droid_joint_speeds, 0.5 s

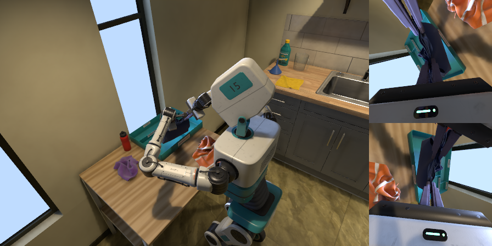R joints 125 31 -104 116 -101 80 8, 512 -106 273, 63 -5 -78, 76 -18 63, 5. L joints 90 26 -73 97 75 -72 -54, 564 -18 250, 45 -44 -78, -65 43 -62, 9. Torso joints 330. Base. Camera -258 748 1132, 53 -58 -62, -77 -63 -7

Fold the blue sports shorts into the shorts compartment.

[0.00, 0.00, 0.00, -0.01, 0.00, 0.00, 0.00, 0.97, 0.00, 0.00, 0.00, 0.00, 0.00, 0.00, 0.00, 0.97, 0.000, 0.001, 0.000, -0.001]
